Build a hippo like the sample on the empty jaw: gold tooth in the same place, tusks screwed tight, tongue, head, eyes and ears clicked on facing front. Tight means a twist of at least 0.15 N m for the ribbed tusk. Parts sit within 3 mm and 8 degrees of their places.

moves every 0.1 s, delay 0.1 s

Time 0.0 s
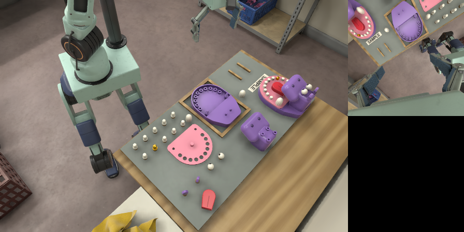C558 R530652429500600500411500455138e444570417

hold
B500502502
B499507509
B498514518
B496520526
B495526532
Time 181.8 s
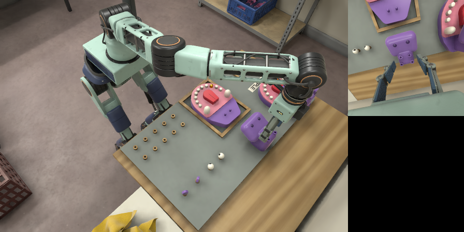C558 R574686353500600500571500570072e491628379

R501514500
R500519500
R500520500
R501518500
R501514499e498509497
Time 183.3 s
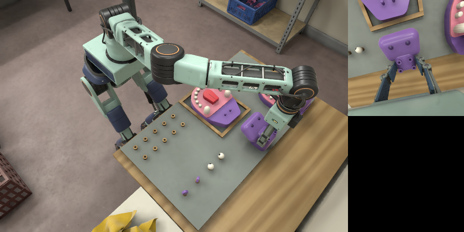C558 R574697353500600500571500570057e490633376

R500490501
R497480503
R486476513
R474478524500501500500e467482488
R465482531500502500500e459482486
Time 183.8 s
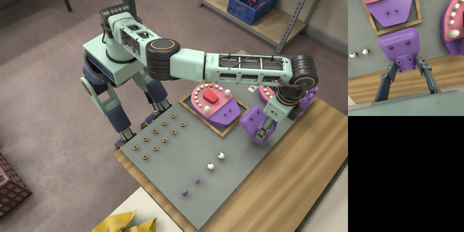C558 R571689357500600499571500570057e487628376

R462487535e460483489
R461493537502501501500e462484492
R462496536e465487494
R468501530502501501500e473492496
R477504522501501501500e481495498
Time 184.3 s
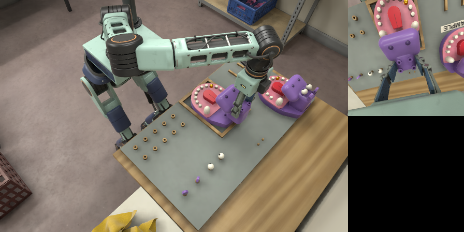C558 R551684376501600499573500568057e465619370

R487505512
R496504504
hold
hold
hold
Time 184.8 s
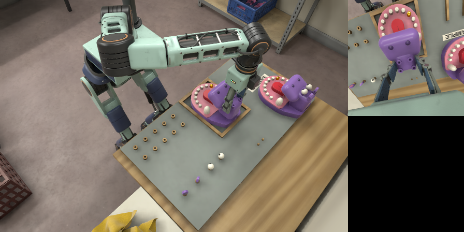C558 R547686380500600500573500568057e459618370

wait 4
R500501500500501500500
R499503501500502500500
R499504501500502500500
R500505501
R500506500
R500504500
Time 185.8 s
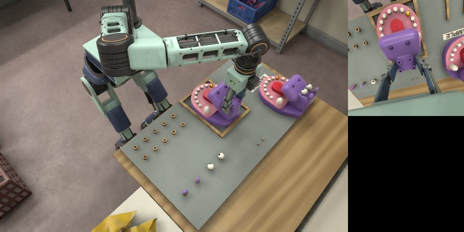C558 R546688380500600500575500566057e459618370

hold
hold
R500504500
R500508500
R500510500
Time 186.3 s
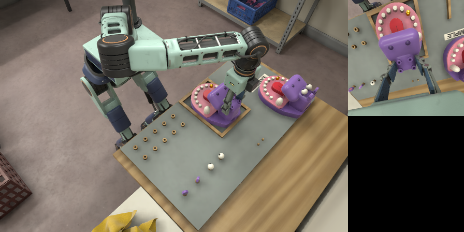C558 R546690380500600500575500566057e459618369

R500510500500501500500
R500511500
hold
hold
R500505500
R500501500501500501510
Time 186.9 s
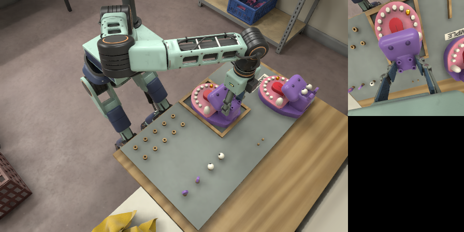C558 R546690380500600500575500566057e460619369

R500500500501500501508
Re500504498
hold
R500498500
R500490500
